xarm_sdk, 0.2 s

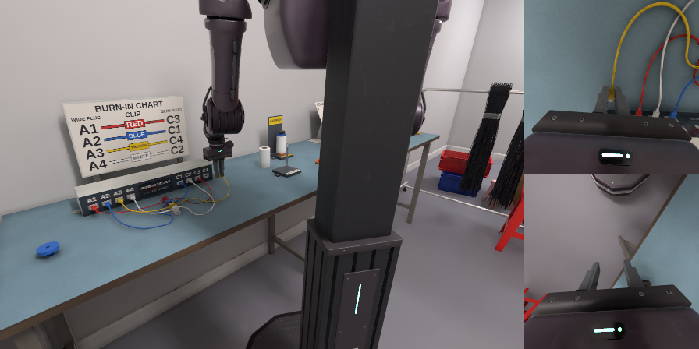R 403 -347 897, 0 1 -100, 48 88 0, 44. L 499 256 831, 0 -1 -100, -45 90 0, 11. Base. Camera -533 278 1230, 91 -18 -37, -20 -98 -1
right.set_servo_cartesian([403.1, -346.8, 896.7, 179.8, -0.2, 151.1])
right.set_gripper_position(338)
left.set_servo_cartesian([498.7, 256.1, 830.8, -179.8, -0.4, -153.6])
left.set_gripper_position(88)
base.move(0.0, 0.0, 0.0)

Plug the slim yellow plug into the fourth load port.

right.set_servo_cartesian([403.1, -346.7, 896.7, 179.9, -0.2, 151.1])
left.set_servo_cartesian([507.7, 285.1, 825.1, -180.0, 0.2, -150.0])
left.set_gripper_position(0)
base.move(0.1, 0.1, 0.0)
